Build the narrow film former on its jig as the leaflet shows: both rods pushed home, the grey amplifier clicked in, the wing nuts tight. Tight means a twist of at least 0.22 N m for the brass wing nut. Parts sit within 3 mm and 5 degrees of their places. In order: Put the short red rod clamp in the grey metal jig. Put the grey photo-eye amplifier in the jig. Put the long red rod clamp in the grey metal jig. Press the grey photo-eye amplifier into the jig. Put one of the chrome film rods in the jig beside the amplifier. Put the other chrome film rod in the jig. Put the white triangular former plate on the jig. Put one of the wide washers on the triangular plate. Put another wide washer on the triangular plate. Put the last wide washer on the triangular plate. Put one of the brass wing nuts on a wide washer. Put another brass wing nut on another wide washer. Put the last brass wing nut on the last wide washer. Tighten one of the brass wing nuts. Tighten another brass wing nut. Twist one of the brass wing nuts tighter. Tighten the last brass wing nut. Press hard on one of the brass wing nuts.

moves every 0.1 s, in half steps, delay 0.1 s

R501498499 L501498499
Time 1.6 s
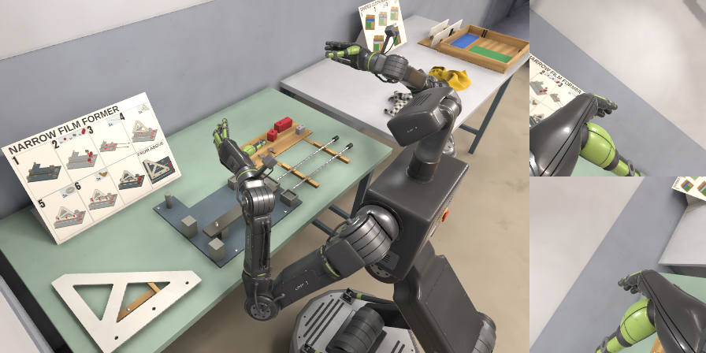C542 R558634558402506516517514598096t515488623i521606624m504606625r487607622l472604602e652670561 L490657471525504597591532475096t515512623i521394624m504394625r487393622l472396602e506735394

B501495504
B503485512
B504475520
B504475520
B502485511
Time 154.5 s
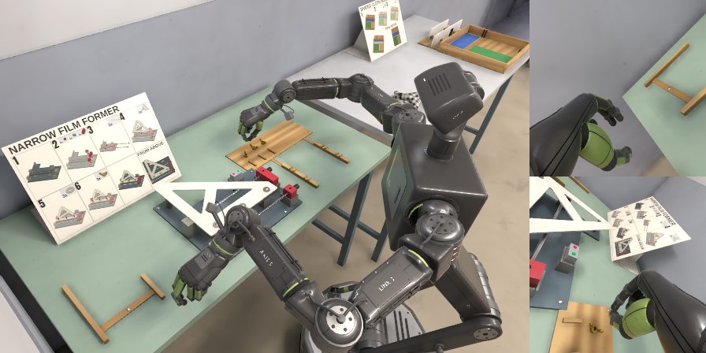C542 R493722553487599505407489465000t516540621i519551622m506543572r490540564l479539558e595679576 L463711382488598485580518557043t515482624i524425626m506424625r490460566l479461559e539680346

R488548536492502476500t499493503i497508503m500500502r500500502l500500501
R492536526494502483500i498509502l500500501
R498518514497500492500
R502504504t500497501
hold
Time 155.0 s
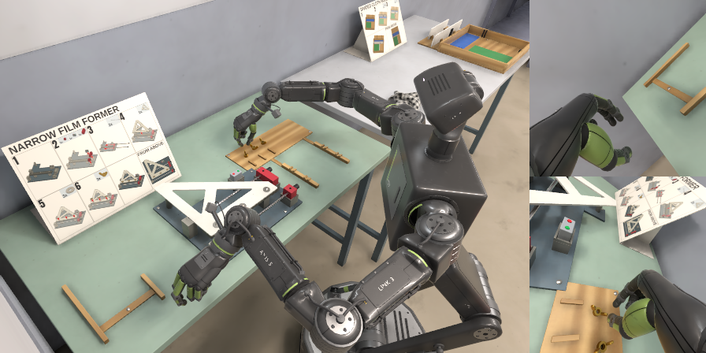C542 R491730559500600500406500466004t515533624i516561625m506544574r490540566l479539559e588682574 L463711382488598485580518557043t515482624i524425626m506424625r490460566l479461559e539680346

hold
R503514500
R503530500
R503532500e499504499
R503526500
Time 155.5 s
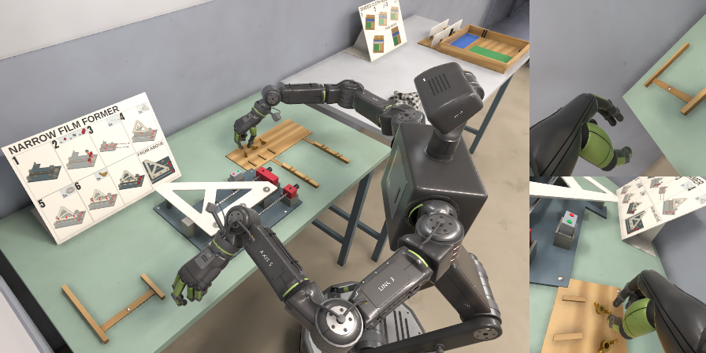C542 R492735559500600500406500466005t515532624i516561625m506544574r490540566l479539559e588683574 L463711382488598485580518557043t515482624i524425626m506424625r490460566l479461559e539680346

R503518500
R501516499
hold
R501502499
hold
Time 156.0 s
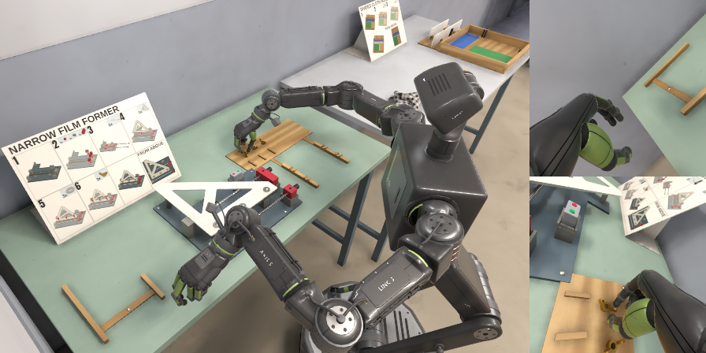C542 R492739559500600500406500466005t515532624i516561625m506544574r490540566l479539559e588684573 L463711382488598485580518557043t515482624i524425626m506424625r490460566l479461559e539680346

Rt500505500i500497501
hold
Rt500505500i501495500
Rt500505500i501493500
Rt500505500i501494500
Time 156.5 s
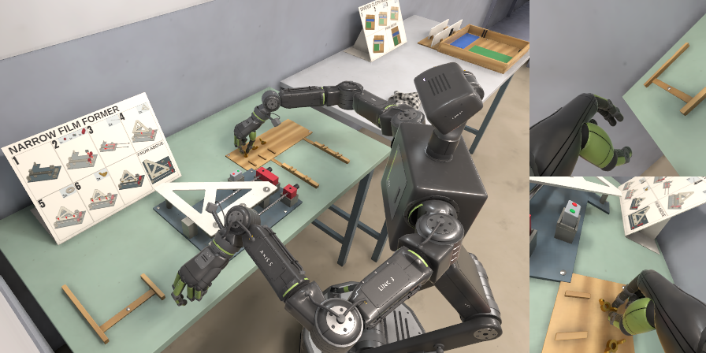C542 R492739559500600500406500466000t515538625i516556626m506544574r490540566l479539559e588684573 L463711382488598485580518557043t515482624i524425626m506424625r490460566l479461559e539680346

Rt500505500i501494499
R501488499t500503499i501494498
R501474499t501509496i502489496m500500498r500500498l500500498
R501460499t502514494i503485494m500500497r500500497
R501454499t502515494m500500497r500500497l501500497
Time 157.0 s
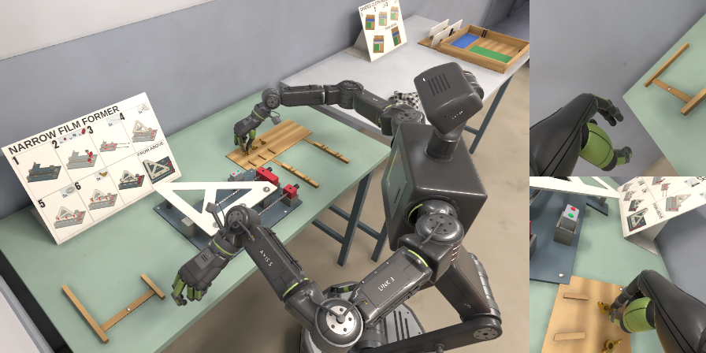C542 R492735559500600500406500466000t515540624i518553626m506544572r490540564l478539558e589683574 L463711382488598485580518557043t515482624i524425626m506424625r490460566l479461559e539680346

R501464499i501485494m500500497r500500497
R503482500m500500497r500500497l501501498
Rt503514495m500500497r500500497l501500498
R501496499m500500497r500500497l500500498
hold
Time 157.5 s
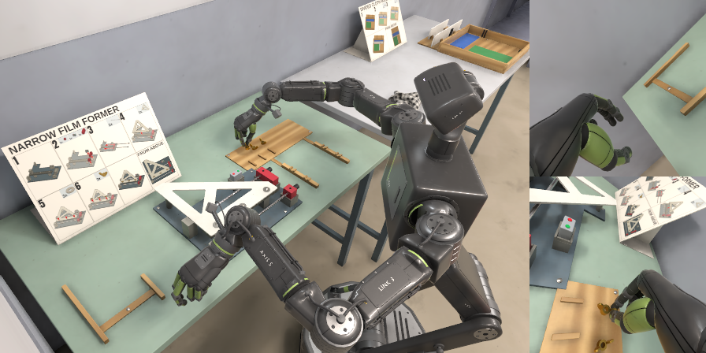C542 R492730559500600500406500466000t514540624i516553626m506544568r490540560l479540554e589681574 L463711382488598485580518557043t515482624i524425626m506424625r490460566l479461559e539680346

R501486487502502504500t504514495m500500497r500501497l500500498
R499468469502506510500
R496448449502510516500m500500497l500501498
R494432431505514521500
R491428420503516523500m500501498r500501499
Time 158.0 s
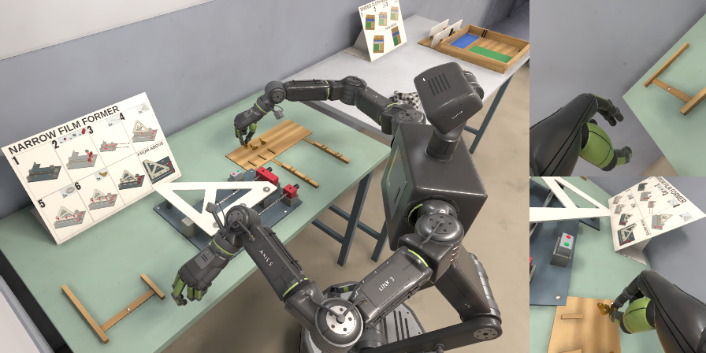C542 R490721550489599503404490473000t514540624i516553626m506544564r490541557l478541552e591679575 L463711383488598485580518557043t515482624i524425626m506424625r490460566l479461559e539680346

R489434413502518521500
R486444404499520518500t504514495r500501499l500501499
R485458400495520514500e451498479
R483474396492520509500
R483486393490522504500i503486494r499501499
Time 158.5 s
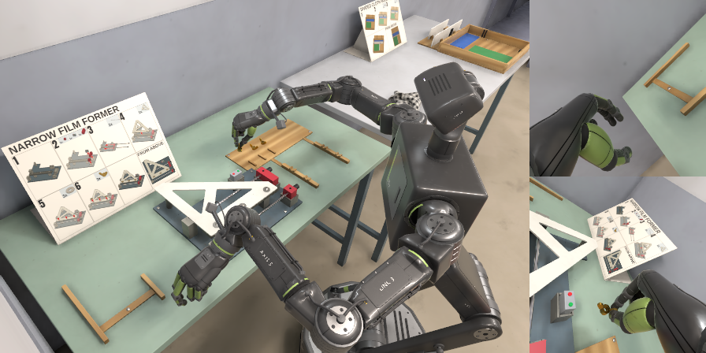C542 R485708521475597504403475492000t514540624i516553626m506545563r490542556l478542551e581678571 L463711382488598485580518557043t515482624i524425626m506424625r490460566l479461559e539680346

R485494391490522502500
R483496393489522500500
R483498393489522500500e420512430
R482500394489522500500e425506425
R482502397489520500500e429506418
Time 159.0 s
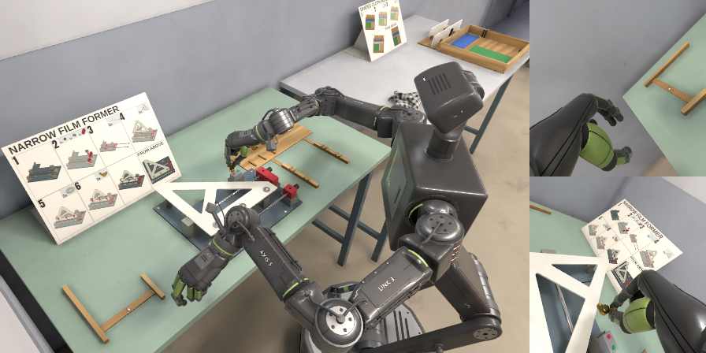C542 R480707495475597499404475513000t515540624i519553626m506545563r490542555l478542551e560682554 L463711382488598485580518557043t515482624i524425626m506424625r490460566l479461559e539680346

R483506399491520497500e434508413
R485508403494520497500e440508404
R485514406496520496500t504514495r500501500e447506399
R485522408497518492500e455502399
R485524414498518490500
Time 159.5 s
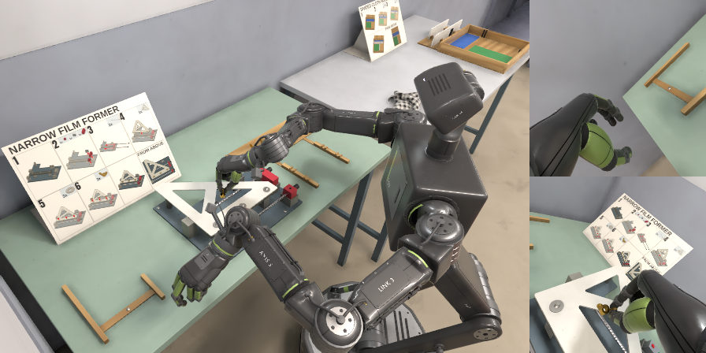C542 R474712466480598498407481533000t515540624i519553626m506545563r490543556l478542551e545683529 L463711382488598485580518557043t515482624i524425626m506424625r490460566l479461559e539680346

R487524424498516490500
R491522439500512492500
R495514462500508494500t505514494
R500504486
R503498500500500500500
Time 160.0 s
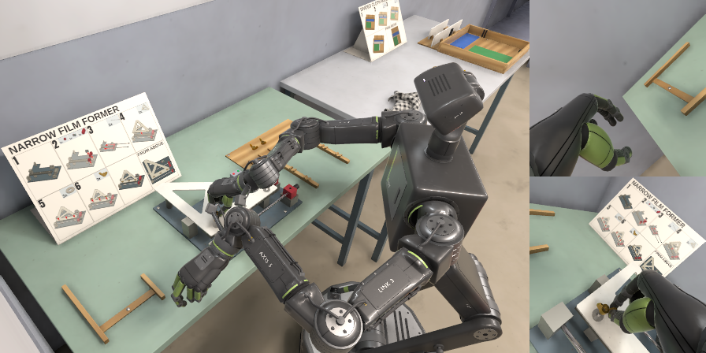C542 R472717455485599500410487541000t516541624i519553626m506545563r490543556l478542551e541684511 L463712382488598485580518557043t515482624i524425626m506424625r490460566l479461559e539680346

hold
hold
R501498501
hold
R500498503
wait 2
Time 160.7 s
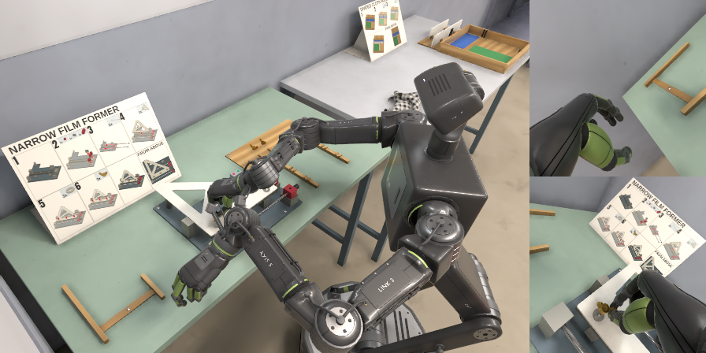C542 R472717455485599500409487540000t516541624i519553626m506545563r490543556l478542551e541684511 L463711382488598485580518557043t515482624i524425626m506424625r490460566l479461559e539680346

hold
R504504501504498501500
R506512503506498503500
R506514503506498503500
R503512503
R503510503
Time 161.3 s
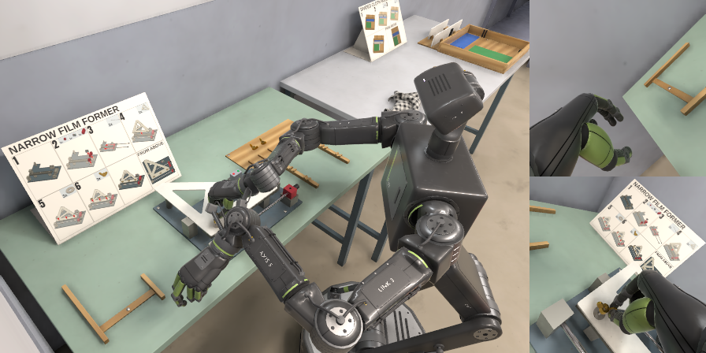C542 R472719455484599503409484538000t516541624i519553626m506545563r490543556l478542551e541685511 L463711382488598485580518557043t515482624i524425626m506424625r490460566l479461559e539680346

R504506501500506500500
R506502500500516500500t505514495i500485494
R507498498500526500500e495490468
R507498498500534500500e492476459
R507500498500536500500e492468456
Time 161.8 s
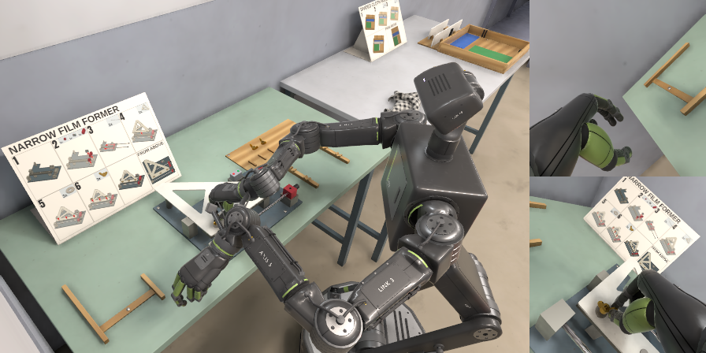C542 R473720455485599505415484551000t516541624i516553626m506545563r490543556l478542551e540683506 L463711382488598485580518557043t515482624i524425626m506424625r490460566l479461559e539680346

R507500498500530500500
R506498500500522500500e498482470
hold
hold
hold
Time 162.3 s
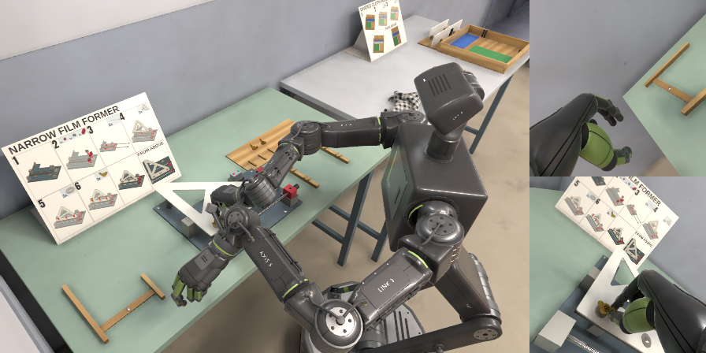C542 R474720455486599508427484566000t516541624i516553626m506545563r490543556l478542551e539679500 L463711382488598485580518557043t515482624i524425626m506424625r490460566l479461559e539680346

hold
R503498503500502500500t502507498i501493498
Rt499500500i500499500
Rt500498500i500502500
R503500503t500496500i499504500
Rt500493500i499508499m500500502r500499502l500499501
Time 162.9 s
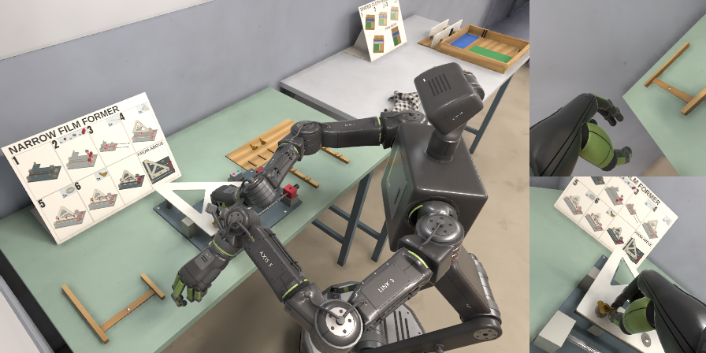C542 R474721455486599509428484567000t516537624i516556626m506545563r490543556l478542551e539679500 L463711382488598485580518557043t515482624i524425626m506424625r490460566l479461559e539680346

Rt500493500i499508499m500497504r500496504l501497503
Rt500496500i500504499m500499507r500499505l500499504
Ri500501500m500500504r500499503l501499503
R503484506501498501500m500500503r500501505l500501504e499486504
R505460513500494503500m500500502l501499504e498474520
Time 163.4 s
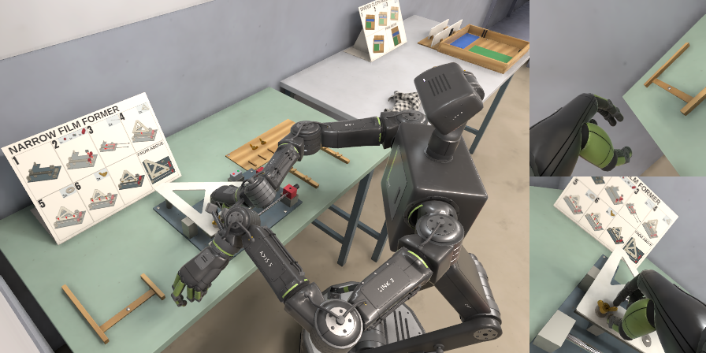C542 R474719456485598509427483566006t516532624i516562625m506543569r490541563l478540556e539678500 L463712382489598485580518557043t515482624i524425626m506424625r490460566l479461559e539680346

R508452530499486507500m500500502l501499504e500476552
R513464553497476511500m500500502r500500502e507488592
R519478570498470514500m500500502l500500501e517498616
R520482574496468516500m500500502r500499501e528502621
R520484574498466514500m500500502r500499501e537498615
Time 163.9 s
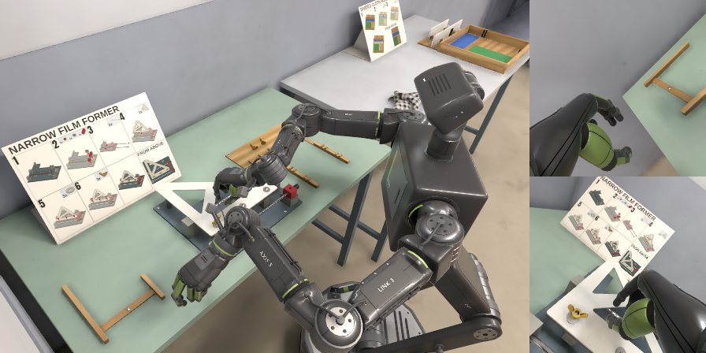C542 R477711469474596503417476550006t516532624i516562625m507543572r490541565l479539559e543675525 L463711382488598485580518557043t515482624i524425626m506424625r490460566l479461559e539680346

R520488574500466511500m500500502
R519488576504466510500m500501502
R519490576507466507500
R517494577510466504500
R517496577513466501500t499500500e569484582
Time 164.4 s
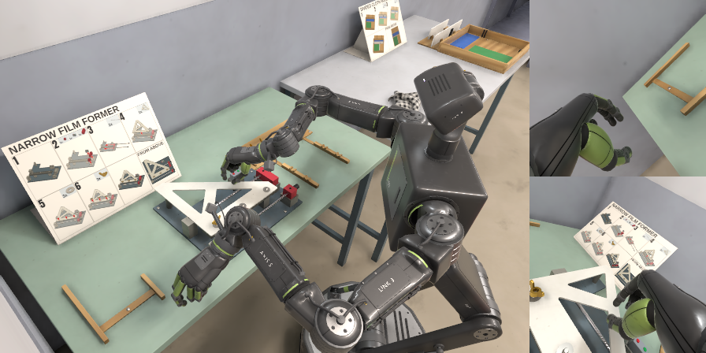C542 R481709488466594498408467520006t516532624i516562625m507544574r490540566l478539559e558675552 L463711382488598485580518557043t515482624i524425626m506424625r490460566l479461559e539680346

R517496577516466498500e568484570
R517496575516468498500e568488562
R516498573516468498500e565486551 Le499498501
R517498575517468497500
R517496575517468497500
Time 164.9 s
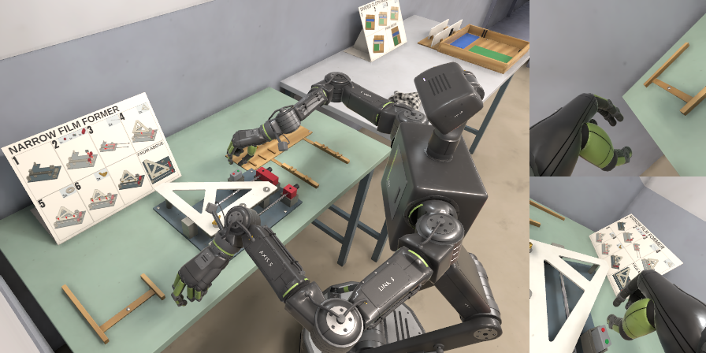C542 R485709509468595502406469486006t515532624i516562625m507544575r490540566l478539559e576670568 L463711382488598485580518557043t515482624i524425626m506424625r490460566l479461559e539679346

R517498575517468500500
R516498573517468500500
R517498575517466497500
R516498573517466497500
R516500573516468498500
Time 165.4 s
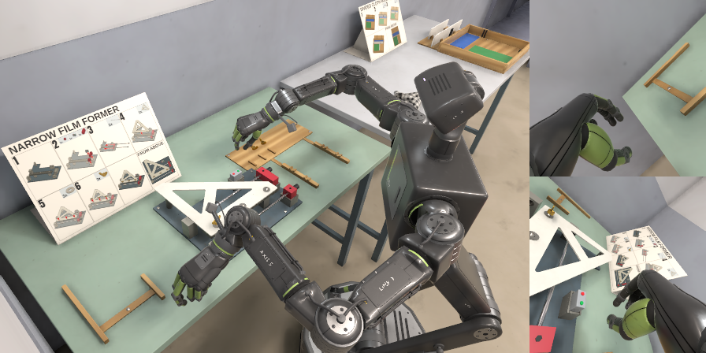C542 R489709529469595508415475454006t515532624i516562625m507544575r490540566l478539559e590668576 L463711382488598485580518557043t515482624i524425626m506424625r490460566l479461559e539680346

R516504573514468497500
R516508570513468493500
R514518566510468490500
R513524562507470487500e494506500
R511530558502472486500e484506496
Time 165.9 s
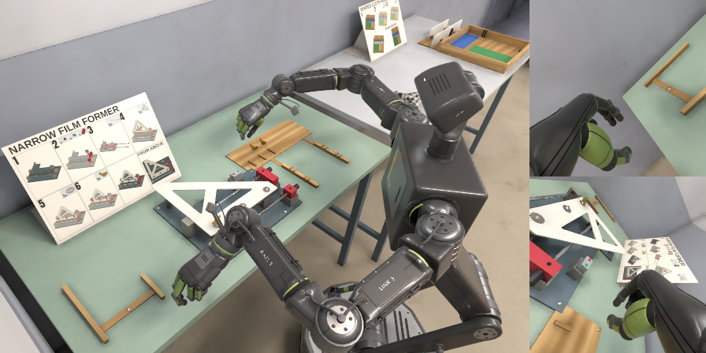C542 R494714550474596508431488428006t515532624i516562625m507544575r490540566l478539559e595669577 L463711382488598485580518557043t515482624i524425626m506424625r490460566l479461559e539679346

R510532551500474483500e474508492
R510538548500476480500
R508536546500476480500
R507538548498476482500
R507538548498478482500
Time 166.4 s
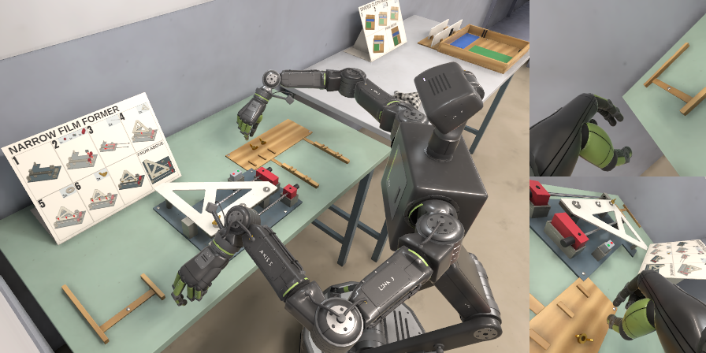C542 R496723562489599502446496416006t515532624i516562625m507544575r490540566l478539559e585672573 L463711382488598485580518557043t515482624i524425626m506424625r490460566l479461559e539680346

R508536544498480482500
R507528534500484486500
R505516521501490490500
R504504510
R504498501501498499500
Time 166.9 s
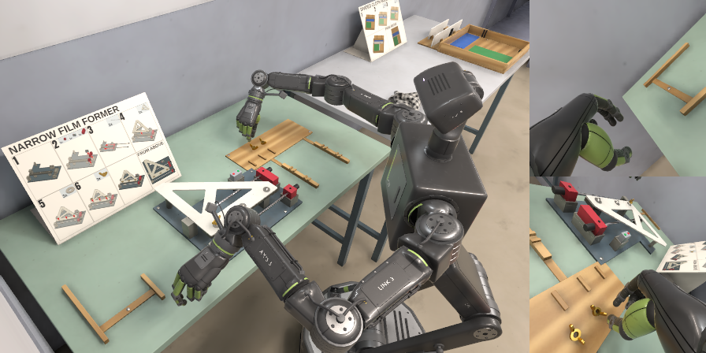C542 R497730569500600500457500410006t515532624i516562625m507544575r490540566l478539559e574675567 L463711382488598485580518557043t515482624i524425626m506424625r490460566l479461559e539680346

hold
hold
R500514497
R500528497
R501532499
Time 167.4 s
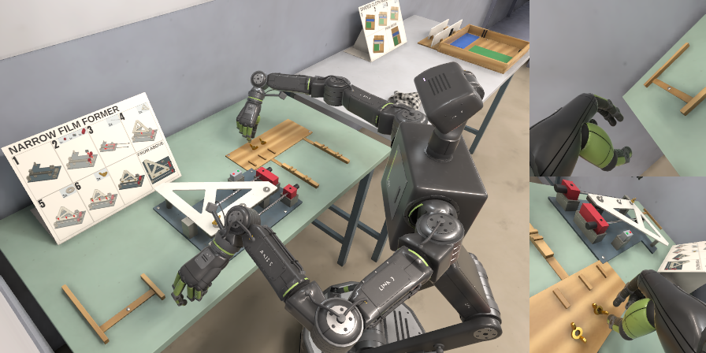C542 R497733569500600501457501410006t515532624i516562625m507544575r490540566l478539559e573677566 L463711382488598485580518557043t515482624i524425626m506424625r490460566l479461559e539680346

R501528499
R501522499
R501516499
R503506500
hold
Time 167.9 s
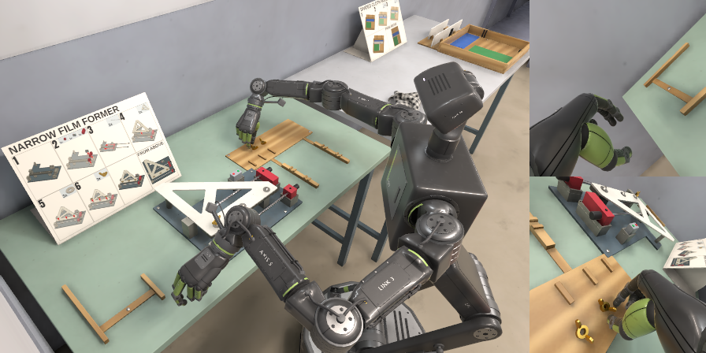C542 R497739570500600501457501410006t515532624i516562625m507544575r490540566l478539559e572680565 L463711382488598485580518557043t515482624i524425626m506424625r490460566l479461559e539680346

hold
Rt500504500i500496500
hold
Ri500495500
Rt500503500i500495500
Rt500503500i501495500
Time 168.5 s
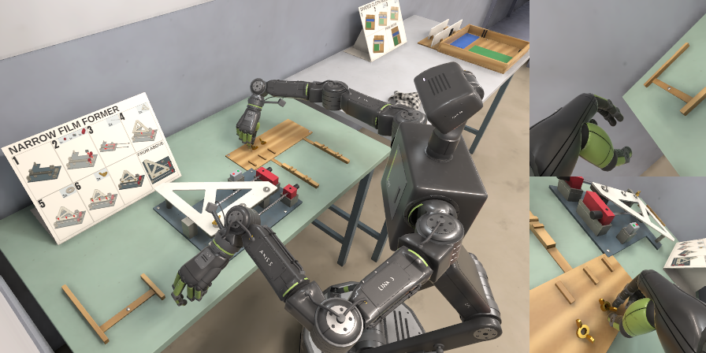C542 R497739570500600501457501410000t515536624i516557626m507544575r490540566l478539559e572680565 L463711382488598485580518557043t515482624i524425626m506424625r490460566l479461559e539680346

Rt500503500i501495500
Rt500504500i501496499
Rt500501500
Rt501506498i501493497m500500498r500500499l501500499
Rt502512495i502488495m500500497r500500497l501500497
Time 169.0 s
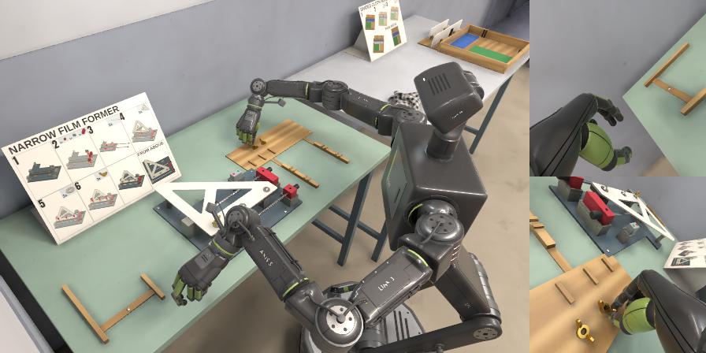C542 R497739570500600501457501410000t515538625i517553626m507544574r490540566l478539559e572680565 L463711382488598485580518557043t515482624i524425626m506424625r490460566l479461559e539680346

R503496497t502514495i502487495m500500497
R503482497i502487495m500500497r500500497l501500497
R501466499m500500497r500500497l501501497
R501456499m500500497e500474503
R503456497m500500497r500500497l500500498
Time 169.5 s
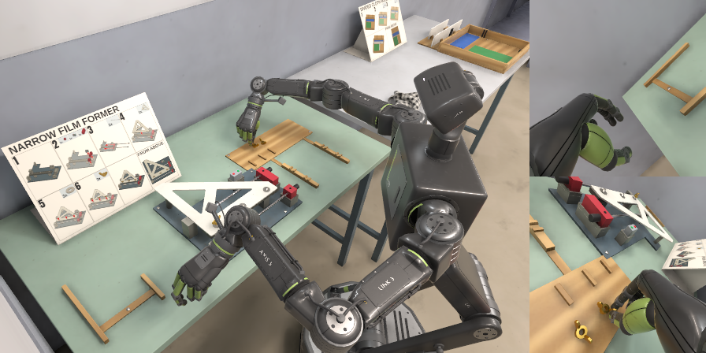C542 R497734570500600501457500410000t515539624i517552625m507544569r490540561l479540555e573676566 L463711382488598485580518557043t515482624i524425626m506424625r490460566l479461559e539680346

R503470497m500500497l500500498
Rm500500497r500501497l500500498
hold
Rm500500497r500501498l500501499
hold
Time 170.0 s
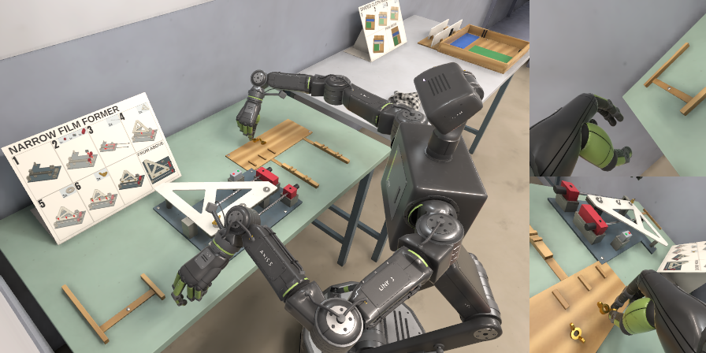C542 R497730570500600501457501410000t515539624i517552625m507544565r490541558l479540552e574675567 L463711382488598485580518557043t515482624i524425626m506424625r490460566l479461559e539680346

hold
Rm500501499r499501499l500501499
R504496496
hold
Rr500502499
hold
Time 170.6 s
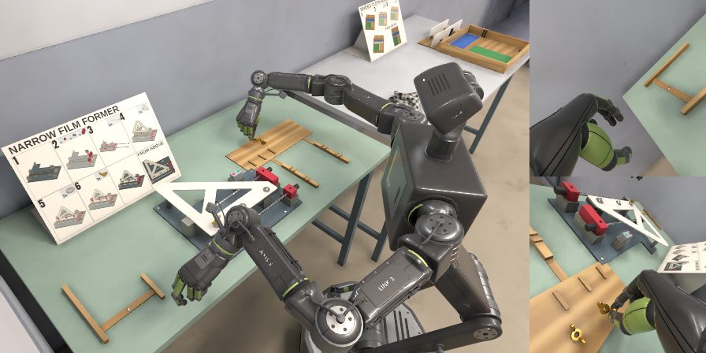C542 R498730569500600501457501410000t515539624i517552625m507545563r490543556l478541551e574675567 L463711382488598485580518557043t515482624i524425626m506424625r490460566l479461559e539680346

hold
R501476479503504506500
R499454458506508514500
R501432438506510520500
R501424424505512524500
R498426412503512523500
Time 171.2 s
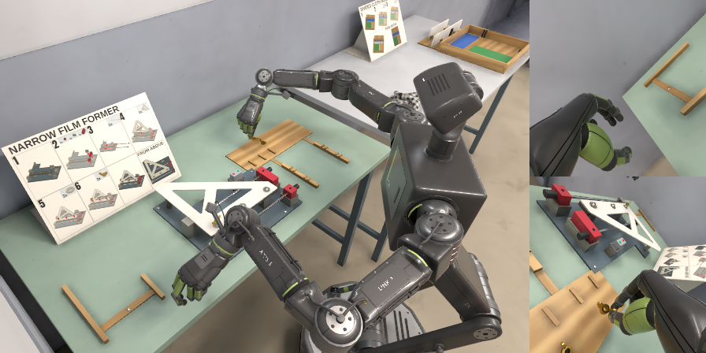C542 R497720560490599505452499413000t515539624i517552625m507545563r490543556l478541551e586670574 L463711383488598485580518557043t515482624i524425626m506424625r490460566l479461559e539680346

R496436402500514520500
R495454395498516514500e513480504
R494470393495516511500e494480497
R492482390492516506500
R493494388489518503500
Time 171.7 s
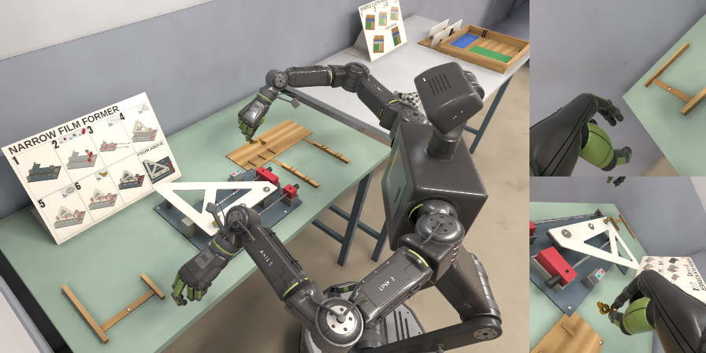C542 R494707530476597506439490421000t515539624i517552625m507545563r490543556l478541551e588665574 L463711382488598485580518557043t515482624i524425626m506424625r490460566l479461559e539679346

R492498387489518503500
R492498390489518500500
R492502393489516497500e444486469
R492506396490516496500e441486463
R492512398488516492500e437490456
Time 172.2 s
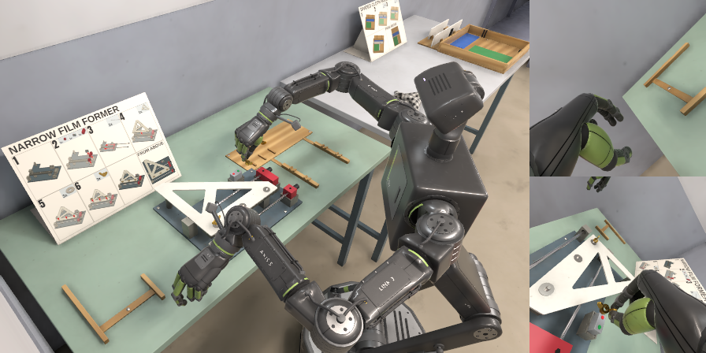C542 R491708501477597501428483433000t515539624i517552625m507545563r490543556l478541551e575662567 L463711382488598485580518557043t515482624i524425626m506424625r490460566l479461559e539679346

R491518403488516486500
R489522410490516482500
R491526417492514479500
R493524429494512480500
R496518446494508483500t503513495
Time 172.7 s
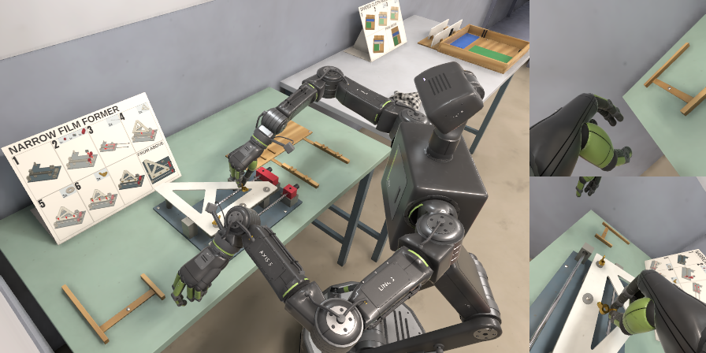C542 R488714479492600495418490443000t515539624i517552625m507545563r490543556l478541551e559663553 L463711382488598485580518557043t515482624i524425626m506424625r490460566l479461559e539679346

R499510472
R501502493499502499500
hold
hold
hold
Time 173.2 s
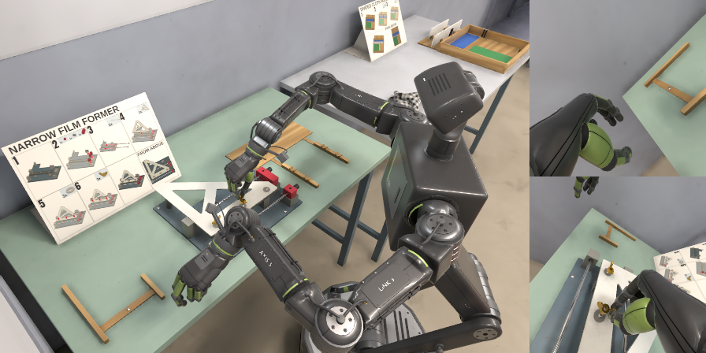C542 R488716473497600493416494446000t515539624i517552625m507545563r490543556l478541551e556664550 L463711382488598485580518557043t515482624i524425626m506424625r490460566l479461559e539679346

hold
hold
R502498504
hold
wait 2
R503508503499502501500
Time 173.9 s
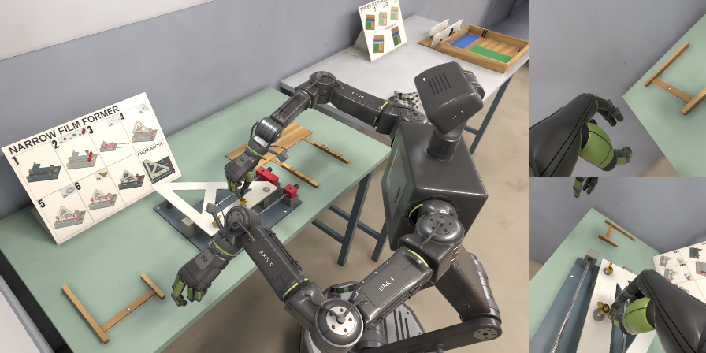C542 R488716474497600493416494446000t515539624i517552625m507545563r490543556l478541551e556664551 L463711382488598485580518557043t515482624i524425626m506424625r490460566l479461559e539679346

R504516504499502504500e503502503
R504518504e501502501
R504510504e500504500
R503506503500504500500e499504499
R503504503500510500500
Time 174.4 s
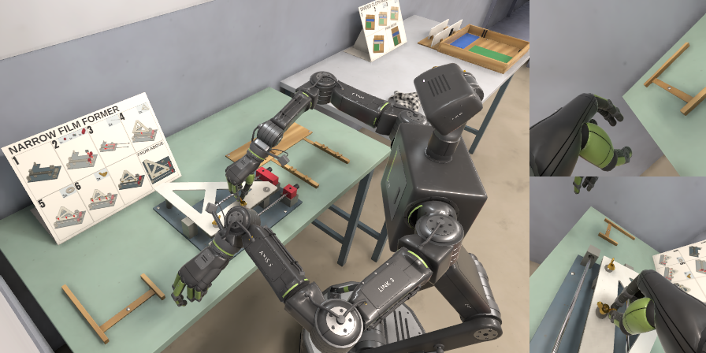C542 R488720474495600493415492447000t515539624i517552625m507545563r490543556l478541551e557665551 L463711382488598485580518557043t515482624i524425626m506424625r490460566l479461559e539680346

R504500501500520500500
R506500503500528500500
R507500504500532500500
R509500503500532500500
R507500504500528500500
